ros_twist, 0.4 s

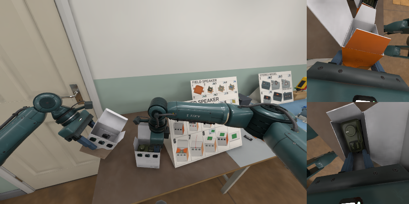R 405 9 111, 1 1 -100, 100 -1 1, 29. L 391 259 162, 4 -49 -87, -99 -10 1, 65. Base. Camera 119 6 514, 86 5 -51, 6 -100 0

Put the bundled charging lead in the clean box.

right_twist: {linear: {x: -0.003, y: 0.013, z: 0.131}, angular: {x: 0.00, y: 0.00, z: 0.00}}
right_gripper: {position: 0.029}
left_twist: {linear: {x: 0.000, y: 0.000, z: 0.000}, angular: {x: 0.00, y: 0.00, z: 0.00}}
left_gripper: {position: 0.062}
cmd_vel: {linear: {x: 0.000, y: 0.000}, angular: {z: 0.000}}
